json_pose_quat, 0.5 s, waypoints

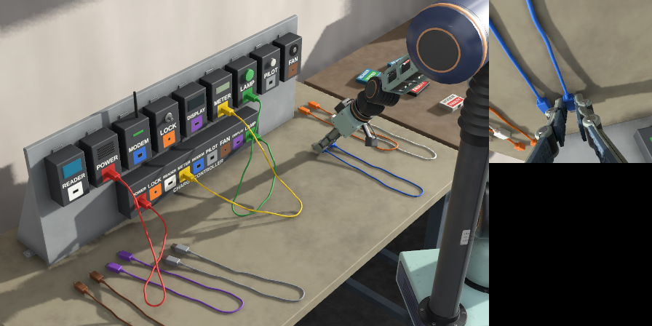R 655 200 31, 44 37 -82, -65 76 -1, 15. Base. Camera -1042 616 1209, 81 -9 -58, -12 -99 0
{"arm": {"position": [0.655, 0.200, 0.031], "rotation": [0.286, -0.333, 0.893, 0.101], "gripper": 0.015}, "base": [0.000, 0.000, 0.000]}

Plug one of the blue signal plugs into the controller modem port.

{"arm": {"position": [0.590, 0.158, 0.122], "rotation": [0.285, -0.333, 0.893, 0.101], "gripper": 0.000}}
